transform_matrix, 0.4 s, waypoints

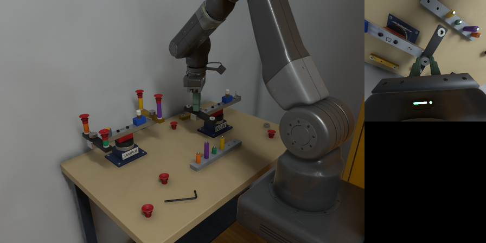R 538 -122 938, 0 0 -100, -55 83 0, 22. Base. Camera -165 622 1380, 65 -62 -44, -70 -72 -2
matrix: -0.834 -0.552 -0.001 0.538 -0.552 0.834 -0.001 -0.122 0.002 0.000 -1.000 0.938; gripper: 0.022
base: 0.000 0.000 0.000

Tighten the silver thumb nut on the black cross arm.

matrix: -0.953 0.304 -0.003 0.539 0.304 0.953 0.001 -0.122 0.003 0.000 -1.000 0.938; gripper: 0.000
